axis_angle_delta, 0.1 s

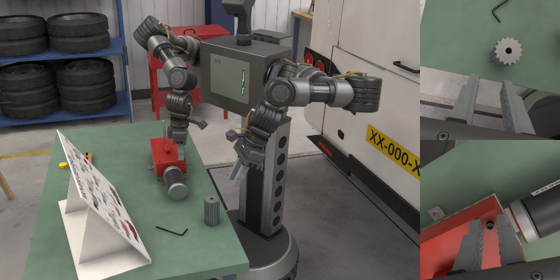R 453 64 930, 0 0 -100, 70 71 0, 18. L 522 394 1006, 36 -21 -91, -50 -87 0, 27. Base. Camera 1262 1070 1633, -62 -65 -45, -72 69 -1

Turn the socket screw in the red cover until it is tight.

right position: 0.0 0.0 0.0; rotation: 0.00 0.00 1.00 26.0
left position: 0.0 0.0 0.0
base: 0.0 0.0 0.0
